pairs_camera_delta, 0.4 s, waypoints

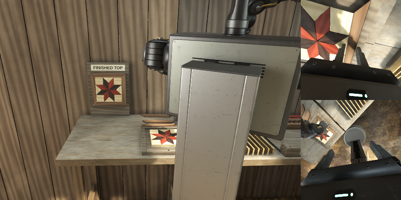R 364 -129 939, -2 94 35, 89 18 -43, 110. L 185 195 1235, -2 94 35, 100 0 6, 32. Base. Camera 654, 2 -94 -35

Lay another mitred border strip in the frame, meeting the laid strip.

R: position x=+0 y=+0 z=+0 | L: position x=-9 y=-31 z=+10 rotation rx=+0.1 ry=-6.0 rz=-2.3 grip=+40 | base forward=+0 left=+0 turn_left=+0.0
